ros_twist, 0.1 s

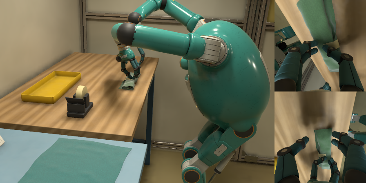R 452 -113 938, 1 1 -100, -100 -1 -1, 60, tips 0 -39 145, 12 38 146, -12 38 146. L 426 22 898, -31 0 -95, 88 -39 -29, 11, tips 0 14 145, 12 -13 146, -12 -14 146. Base. Camera 149 1434 1364, 16 -92 -36, -98 -19 3

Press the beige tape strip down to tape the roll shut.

right_twist: {linear: {x: 0.000, y: 0.000, z: 0.000}, angular: {x: 0.00, y: 0.00, z: 0.00}}
right_gripper: {position: 0.061}
right_thumb: {thumb_x: 0.000, thumb_y: 0.000, thumb_z: 0.000}
right_index: {index_x: 0.000, index_y: 0.000, index_z: 0.000}
right_middle: {middle_x: 0.000, middle_y: 0.000, middle_z: 0.000}
left_twist: {linear: {x: 0.000, y: 0.000, z: 0.000}, angular: {x: 0.00, y: 0.00, z: 0.00}}
left_gripper: {position: 0.013}
left_thumb: {thumb_x: 0.000, thumb_y: 0.000, thumb_z: 0.000}
left_index: {index_x: 0.000, index_y: 0.000, index_z: 0.000}
left_middle: {middle_x: 0.000, middle_y: 0.000, middle_z: 0.000}
cmd_vel: {linear: {x: 0.000, y: 0.000}, angular: {z: 0.00}}
